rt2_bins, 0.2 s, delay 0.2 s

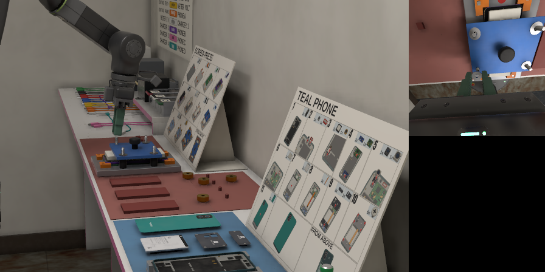R 478 97 90, -14 0 -99, -1 -100 0, 21. Base. Camera 206 -1673 498, 27 93 -23, 96 -28 1

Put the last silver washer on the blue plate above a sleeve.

0 128 128 127 128 128 128 255 128 128 128
